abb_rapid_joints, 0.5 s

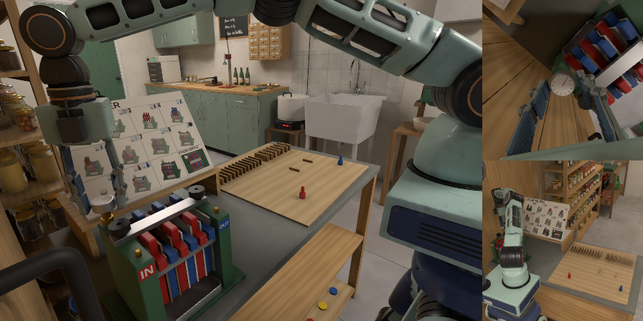R joints -25 58 40 57 -34 75 91, 507 441 245, 0 0 -100, -54 -84 0, 50. Torso joints 445. Base. Camera 23 571 486, 63 -67 -38, -74 -67 -4
MoveAbsJ [-25.2,58.2,39.7,56.5,-34.4,75.2,91.4], vmax, fine, tool0;
g_MoveTo 50.2;
Set_torso [445.3];
Set_base [0.0,0.0,0.0];

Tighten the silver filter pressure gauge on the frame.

MoveAbsJ [-21.3,61.7,50.9,56.5,-44.6,78.3,31.6], vmax, fine, tool0;
Set_base [0.0,-0.2,0.0];
